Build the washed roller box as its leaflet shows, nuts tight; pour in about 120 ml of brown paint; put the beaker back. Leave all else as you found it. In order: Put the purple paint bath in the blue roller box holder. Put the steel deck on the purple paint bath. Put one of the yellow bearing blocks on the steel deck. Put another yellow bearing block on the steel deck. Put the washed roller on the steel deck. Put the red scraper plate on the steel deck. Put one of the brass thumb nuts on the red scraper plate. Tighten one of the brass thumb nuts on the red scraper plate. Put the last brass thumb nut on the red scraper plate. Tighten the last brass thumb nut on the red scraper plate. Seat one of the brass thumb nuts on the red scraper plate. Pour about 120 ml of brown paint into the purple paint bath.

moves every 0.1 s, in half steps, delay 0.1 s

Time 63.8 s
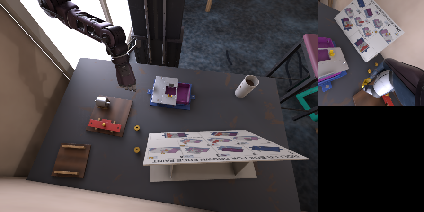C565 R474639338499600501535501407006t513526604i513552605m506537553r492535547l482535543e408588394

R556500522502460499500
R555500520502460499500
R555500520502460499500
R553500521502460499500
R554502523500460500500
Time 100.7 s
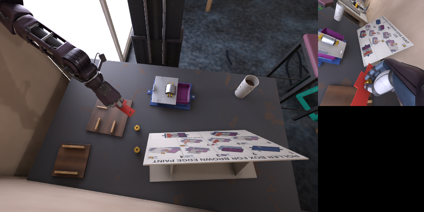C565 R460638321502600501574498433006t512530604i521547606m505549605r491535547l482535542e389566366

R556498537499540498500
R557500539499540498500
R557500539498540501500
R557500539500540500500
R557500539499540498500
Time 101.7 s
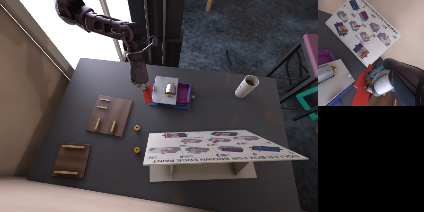C565 R487639339504600496514496401006t512530604i520547606m505549605r491536547l482535542e419595394

R556536537499538498500e621506600
R550546534498534501500e606498574
R540548527500528500500
R529540517500520500500
R519528511500512500500
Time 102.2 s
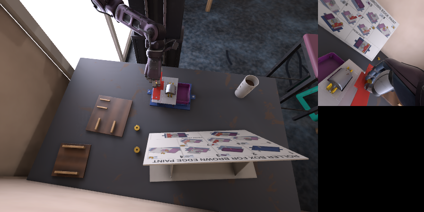C565 R498648347503600495485495401006t512530604i520547606m505549605r491536547l482535542e445597413

R511518507500506500500
R507510502500504500500
R504504499
hold
hold
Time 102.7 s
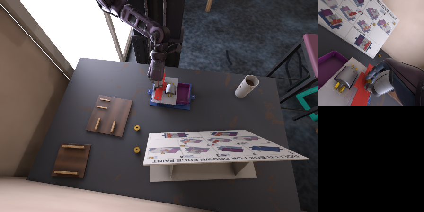C565 R500652349503600495480495402006t512530604i520547606m505549605r491536547l482535542e450597414

hold
hold
hold
R500500497
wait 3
R502504499498498504500
R503510497495496507500
R503514497
R503516497
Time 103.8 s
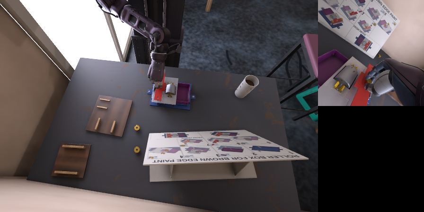C565 R500653349501600493481494402006t512530604i520547606m505549605r491536547l482535542e450597414

R502518499
R500520500
R500518500
R502516499
R502510499
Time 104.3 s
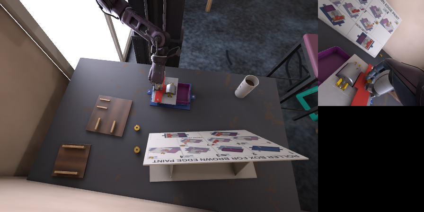C565 R500657349500600492482493402006t512530604i520547606m505549605r491536547l482535542e450597413

hold
hold
Rt501507498i499495498m500497499
Rt500499500i500499500m500499500
Rt500498500i500502500m500502500
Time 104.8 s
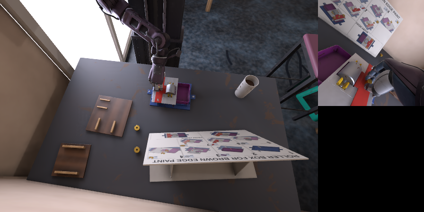C565 R500658349500600492482493402006t512530604i519547606m505549605r491536547l482535542e451597413

Rt500496500i500504500m500504500
Rt500495500i500508499m500506500r500500501l500499501
R502502499t500494500i500508499m500506500r500500503l500498504
Rt501494501i500504500m500502500r500499504l500499503
Rt501494501r500498506l501499505
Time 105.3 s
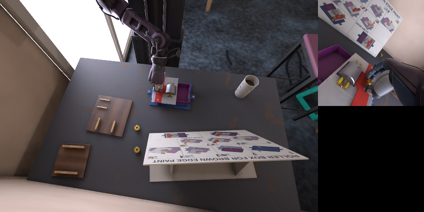C565 R500658349500600492482493402016t512526604i520555605m505555605r491536548l482534544e451597413

Ri500498500l500500503
Rt501495501
Rr500500502l500500501
hold
Rt500495501r500500501l501500501
R502500499
R502486499l500500501
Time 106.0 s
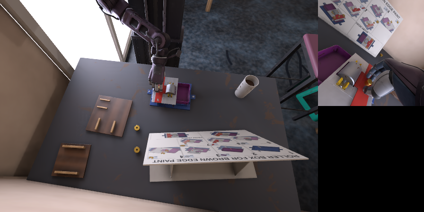C565 R500658348500600493482493402019t513523604i520555605m505555605r491534555l482533549e451597413

R500468497t500489500i500507500m500507500
R497448493499500496500t500493500i500509500m500509500l500499501
R492442486498498488500t500497499
R484456474497496477500e449498494
R476476463496494467500t500502500
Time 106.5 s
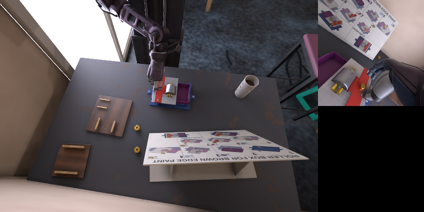C565 R500650348504600492482493402036t513513605i520562605m505562605r491534555l482533550e448597415

R472488456497492461500
R472494456499492460500
R473494457497492458500
R473496457497492458500
R471496451499492460500
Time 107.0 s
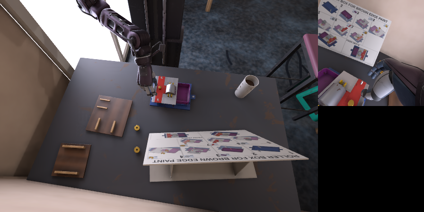C565 R494646338535593491486496401036t513515605i520563605m505564605r491534555l482533550e431596409

R469498445501490463500
R462502433502490478500
R459508423503488495500
R465512428504490515500e464490411
R472514440504492530500
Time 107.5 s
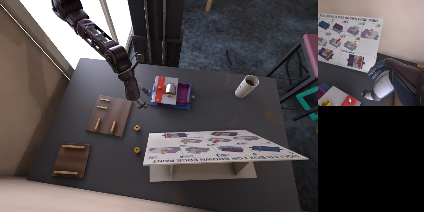C565 R486645324556583496494499400036t513515605i520563605m505564605r491534555l482533550e415593393

R480514452502492537500
R485516458500492541500
R484524461500494541500
R486532460500494541500
R483542460500494541500
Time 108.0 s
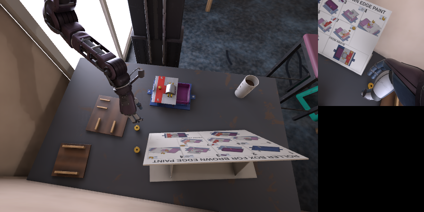C565 R479650311530596500501500400036t513515605i520564605m505564605r491534555l482533550e416593378

R484548461499494540500
R489544470498496530500
R494536479499498521500
R497522490
R500508497499500506500
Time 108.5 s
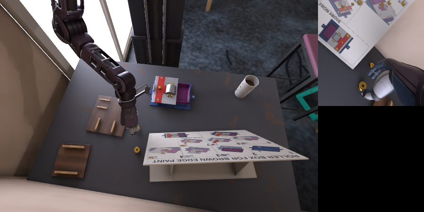C565 R475661303502600500505500400036t513515605i520563605m505564605r491534555l482533550e424595369

hold
hold
hold
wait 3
R504500502
hold
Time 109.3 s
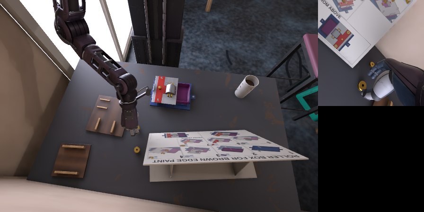C565 R474662303500600500505500400036t513515605i520563605m505564605r491534555l482533550e425596369

R503500500
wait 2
R501510502e498498494
R501520502e502498493
R500526500e507502497
R502526499
